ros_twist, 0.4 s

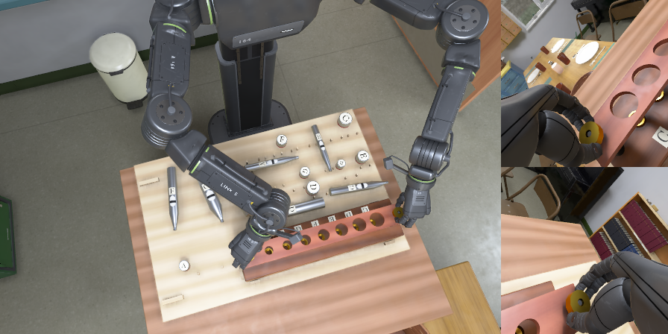R 651 -203 161, 0 -1 -100, 54 -84 1, 22, tips 12 20 104, 19 55 105, 5 54 105, -8 36 47, -18 35 43. L 651 209 163, 0 -1 -100, -96 27 0, 22, tips 13 -22 104, 20 -57 106, 5 -57 105, -9 -34 48, -18 -34 43. Base. Camera 753 -219 1133, -32 8 -94, 27 96 -1

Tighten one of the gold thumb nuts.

right_twist: {linear: {x: 0.010, y: -0.020, z: 0.003}, angular: {x: 0.00, y: 0.00, z: 0.10}}
right_gripper: {position: 0.022}
right_thumb: {thumb_x: -0.010, thumb_y: -0.056, thumb_z: 0.016}
right_index: {index_x: 0.005, index_y: 0.038, index_z: 0.012}
right_middle: {middle_x: 0.000, middle_y: 0.030, middle_z: 0.010}
right_ring: {ring_x: 0.000, ring_y: 0.000, ring_z: 0.000}
right_little: {little_x: 0.000, little_y: 0.000, little_z: 0.000}
left_twist: {linear: {x: 0.022, y: -0.007, z: -0.002}, angular: {x: 0.02, y: 0.00, z: 0.02}}
left_gripper: {position: 0.023}
left_thumb: {thumb_x: -0.004, thumb_y: 0.056, thumb_z: 0.018}
left_index: {index_x: 0.005, index_y: -0.037, index_z: 0.010}
left_middle: {middle_x: 0.000, middle_y: -0.027, middle_z: 0.010}
left_ring: {ring_x: 0.003, ring_y: 0.003, ring_z: 0.000}
left_little: {little_x: -0.001, little_y: 0.003, little_z: 0.000}
cmd_vel: {linear: {x: 0.000, y: 0.000}, angular: {z: 0.000}}
